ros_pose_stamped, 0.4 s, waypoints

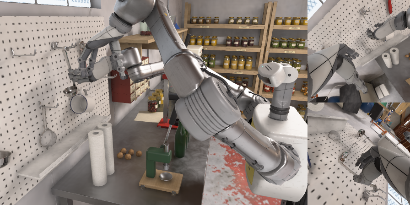R 839 112 494, 100 2 -7, -4 97 -26, 30, tips 15 27 134, 25 74 135, 6 74 135, -11 74 131. L 618 277 547, 0 0 -100, -100 0 0, 104, tips 9 10 133, 25 -112 135, 6 -113 135, -11 -113 131. Camera 280 914 710, 26 -90 -34, -96 -28 1
right_pose: {position: {x: 0.8386, y: 0.1121, z: 0.4938}, orientation: {x: -0.103, y: 0.723, z: -0.081, w: 0.678}}
right_gripper: {position: 0.0303}
right_thumb: {thumb_x: 0.0148, thumb_y: 0.0274, thumb_z: 0.1338}
right_index: {index_x: 0.0251, index_y: 0.0740, index_z: 0.1354}
right_middle: {middle_x: 0.0065, middle_y: 0.0738, middle_z: 0.1353}
right_ring: {ring_x: -0.0114, ring_y: 0.0743, ring_z: 0.1312}
left_pose: {position: {x: 0.6181, y: 0.2771, z: 0.5466}, orientation: {x: 0.707, y: -0.707, z: 0.000, w: 0.002}}
left_gripper: {position: 0.1037}
left_thumb: {thumb_x: 0.0088, thumb_y: 0.0100, thumb_z: 0.1331}
left_index: {index_x: 0.0249, index_y: -0.1125, index_z: 0.1348}
left_middle: {middle_x: 0.0065, middle_y: -0.1125, middle_z: 0.1353}
left_ring: {ring_x: -0.0113, ring_y: -0.1133, ring_z: 0.1313}

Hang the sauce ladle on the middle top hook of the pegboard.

right_pose: {position: {x: 0.7708, y: 0.0979, z: 0.4976}, orientation: {x: -0.103, y: 0.724, z: -0.080, w: 0.678}}
right_gripper: {position: 0.0299}
right_thumb: {thumb_x: 0.0146, thumb_y: 0.0272, thumb_z: 0.1337}
right_middle: {middle_x: 0.0065, middle_y: 0.0739, middle_z: 0.1353}
right_ring: {ring_x: -0.0114, ring_y: 0.0747, ring_z: 0.1312}
left_pose: {position: {x: 0.6171, y: 0.2766, z: 0.5472}, orientation: {x: 0.708, y: -0.707, z: -0.001, w: 0.001}}
